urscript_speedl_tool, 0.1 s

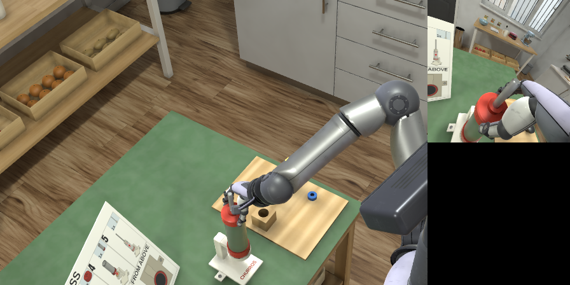R -86 1157 834, -31 94 -14, -38 1 92, 51, tips 13 8 105, 21 72 106, 5 72 105, -8 35 48. Base. Camera 1401, -9 73 67, 99 12 0

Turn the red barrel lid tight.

speedl(in_tool([-0.001, -0.001, 0.009, -0.61, 0.00, 1.68]), a=5)
rq_move(139)
set_thumb([0.000, 0.000, 0.000])
set_index([0.000, 0.000, 0.000])
set_middle([0.000, 0.000, 0.000])
set_ring([0.000, 0.000, 0.000])
set_base([0.000, 0.000, 0.00])
